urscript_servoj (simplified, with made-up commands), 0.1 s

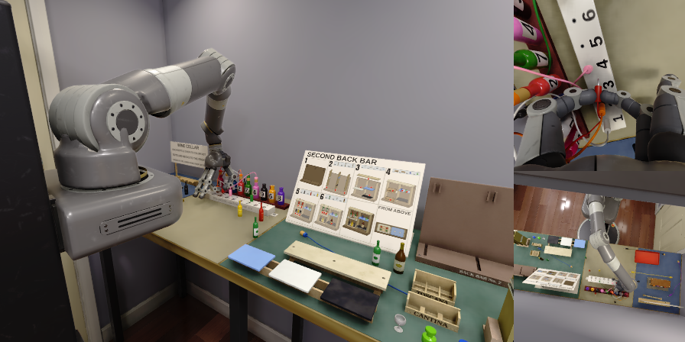R joints -15 67 37 68 -71 80 -129, 616 339 908, -2 -21 -98, -97 23 -3, 5, tips 0 -17 158, 30 110 169, 0 11 160, -30 112 167. Torso joints 860. Base. Camera -106 -501 1275, 73 64 -25, 66 -75 1
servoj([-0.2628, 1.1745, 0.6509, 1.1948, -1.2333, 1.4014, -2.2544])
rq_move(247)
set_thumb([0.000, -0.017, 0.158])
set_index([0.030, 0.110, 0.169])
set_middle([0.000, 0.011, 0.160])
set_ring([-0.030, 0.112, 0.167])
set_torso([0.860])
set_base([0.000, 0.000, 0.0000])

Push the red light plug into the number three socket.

rq_move(255)
set_thumb([0.000, -0.010, 0.154])
set_index([0.030, 0.108, 0.170])
set_middle([0.000, 0.001, 0.155])
set_ring([-0.030, 0.109, 0.169])
set_base([0.000, 0.000, 0.0001])
